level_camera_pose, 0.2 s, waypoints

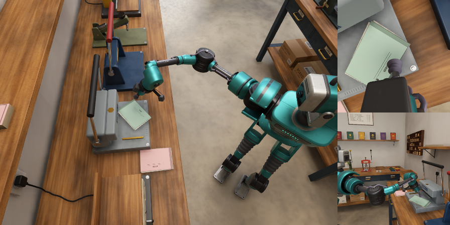R -148 839 609, -53 85 7, 11 -2 99, 40. Camera 959, 1 85 53, 100 -2 0
R463710402447585507511498599040

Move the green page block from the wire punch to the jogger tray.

R461714402459591506511499599000
